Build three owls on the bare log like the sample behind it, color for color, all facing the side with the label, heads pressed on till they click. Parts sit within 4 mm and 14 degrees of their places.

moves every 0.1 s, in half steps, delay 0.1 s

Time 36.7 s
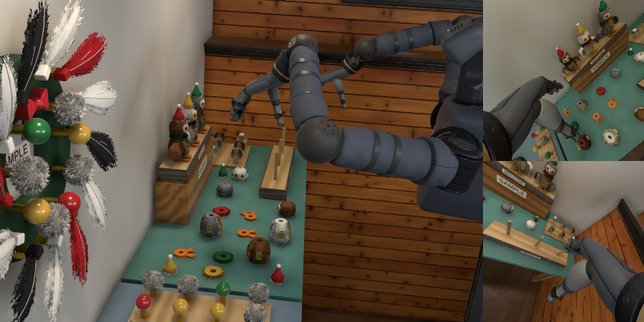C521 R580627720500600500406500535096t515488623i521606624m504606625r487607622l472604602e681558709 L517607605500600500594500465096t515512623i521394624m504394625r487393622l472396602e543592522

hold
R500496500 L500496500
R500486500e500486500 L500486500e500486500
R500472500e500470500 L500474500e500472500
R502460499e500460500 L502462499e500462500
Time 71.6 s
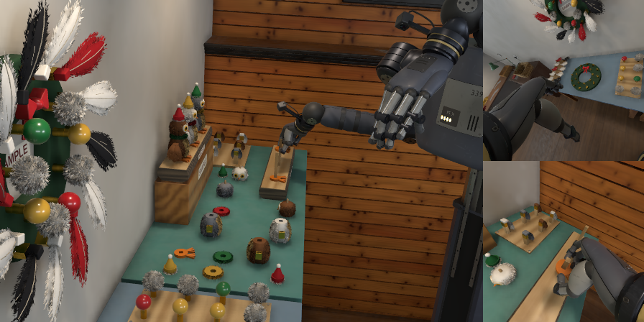C521 R542671715462593501497498600019t517522607i517569608m506544568r490542561l479540555e641630671 L569570476500600500579500561096t515512623i521394624m504394625r487393622l472396602e654555456

R500534500
R500534500
R500534500
R500532500
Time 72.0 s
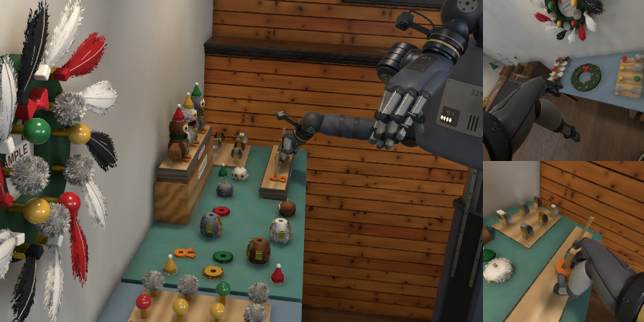C521 R542680715462593501497498600019t517522607i517569608m506544568r490542561l479540555e640633668 L569570476500600500579500561096t515512623i521394624m504394625r487393622l472396602e654555456

R500528500
R502518500
hold
hold
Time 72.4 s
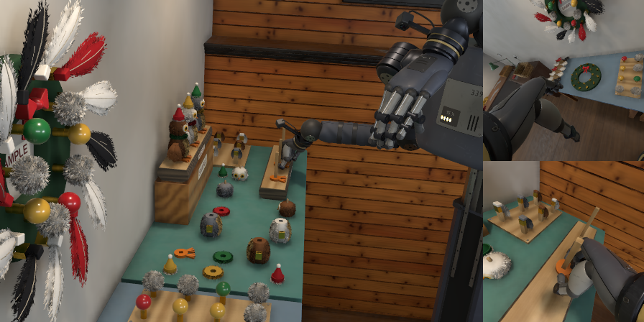C521 R542684715462593501497498600019t517522607i517569608m506544568r490542561l479540555e639635667 L569570476500600500579500561096t515512623i521394624m504394625r487393622l472396602e654555456

R500500500498500500500
hold
hold
Ri500498499
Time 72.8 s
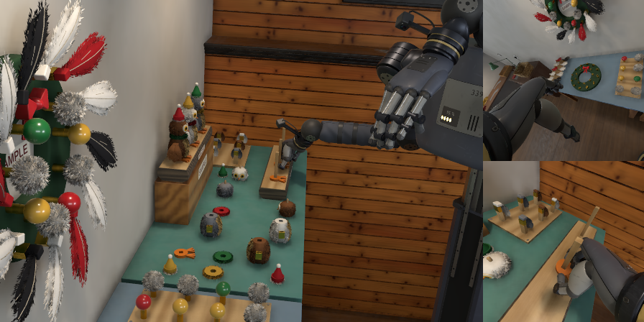C521 R542684715462592500497499600019t517522607i517569607m506544568r490542561l479540555e639634667 L569570476500600500579500561096t515512623i521394624m504394625r487393622l472396602e654555456

R500498500i500499500
Rt500499500i500501500
Rt500497500i500502500
Rt500496500i500503500
Rt499495500i499504500
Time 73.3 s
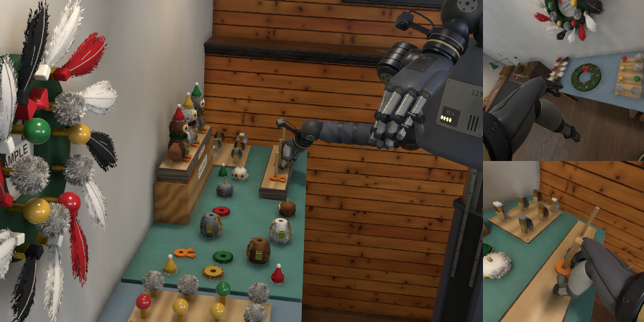C521 R542684715462592500497499600021t517520607i517571608m506544568r490542561l479540555e639634667 L569570476500600500579500561096t515512623i521394624m504394625r487393622l472396602e654555456

Rt499497500i499505500m500500503r500500502l500500502
R500492500i499505500m500500505r500498503
R500478500r500498503e504490511
R500454502m500500503r500499503l500500502e508484519
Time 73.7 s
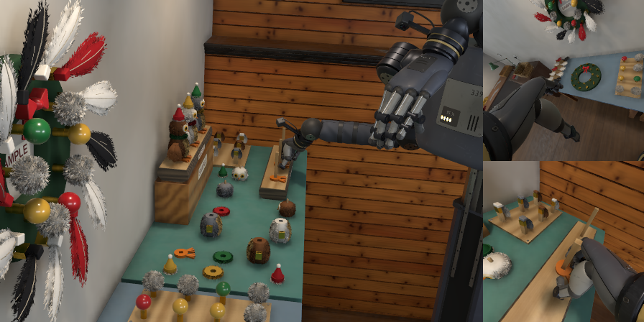C521 R542683715462592500497499600028t516517607i516577608m506543572r490541563l479540557e639634667 L569570476500600500579500561096t515512623i521394624m504394625r487393622l472396602e654555456

R500426502e507478525
R497404496m500500501e506472529
R496392489r500500501l500499501e498470533
R486394472500498500500e488476531
